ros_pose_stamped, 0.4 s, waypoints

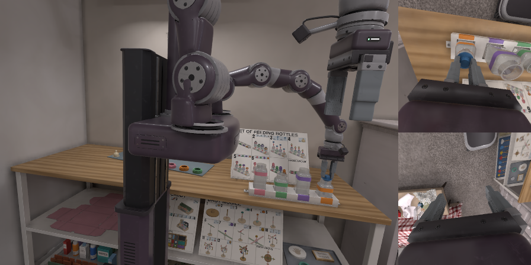R 332 -247 440, 0 0 -100, 0 100 0, 94. L 559 346 130, -1 0 -100, -100 8 1, 23. Base. Camera 149 -669 455, -18 97 -17, 98 19 5
right_pose: {position: {x: 0.3318, y: -0.2472, z: 0.4398}, orientation: {x: 0.000, y: -1.000, z: 0.000, w: 0.001}}
right_gripper: {position: 0.0940}
left_pose: {position: {x: 0.5590, y: 0.3464, z: 0.1305}, orientation: {x: 0.680, y: -0.733, z: -0.003, w: 0.002}}
left_gripper: {position: 0.0234}
base: {forward: 0.0000, left: 0.0000, turn_left: 0.000}

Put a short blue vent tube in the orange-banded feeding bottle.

right_pose: {position: {x: 0.3317, y: -0.2471, z: 0.4398}, orientation: {x: 0.000, y: -1.000, z: 0.000, w: 0.001}}
left_pose: {position: {x: 0.5584, y: 0.3462, z: 0.1239}, orientation: {x: 0.680, y: -0.733, z: -0.003, w: 0.001}}
left_gripper: {position: 0.0208}
base: {forward: 0.0001, left: 0.0000, turn_left: 0.000}
